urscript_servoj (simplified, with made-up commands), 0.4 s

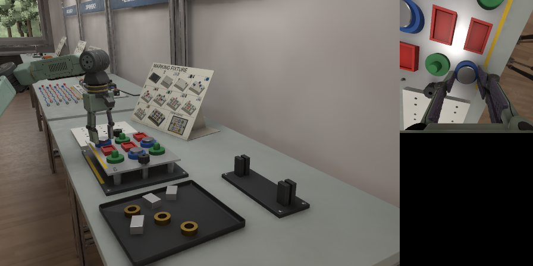R joints -68 103 69 124 68 99 24, 590 17 950, 0 0 -100, -100 -9 0, 47. Torso joints 615. Base. Camera 179 -1015 1305, 59 74 -31, 78 -63 0
servoj([-1.1800, 1.7907, 1.2078, 2.1703, 1.1828, 1.7333, 0.4207])
rq_move(154)
set_torso([0.615])
set_base([0.000, 0.000, 0.0000])

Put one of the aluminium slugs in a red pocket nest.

servoj([-1.1698, 1.8209, 1.1726, 2.1422, 1.1415, 1.7529, 0.4033])
rq_move(152)
set_base([0.000, 0.000, -0.0001])
